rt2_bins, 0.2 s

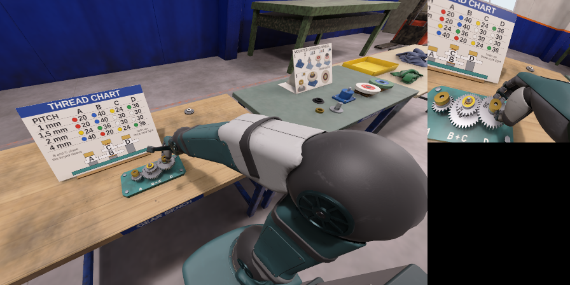R 472 168 960, 7 40 -91, 98 -18 0, 18, tips 3 32 122, 21 66 125, 4 65 126. Base. Camera 16 141 1446, 66 -27 -70, -38 -93 0

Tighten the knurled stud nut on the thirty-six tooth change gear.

0 128 128 128 128 128 128 173 130 121 129 128 134 128 128 133 128 128 128 128
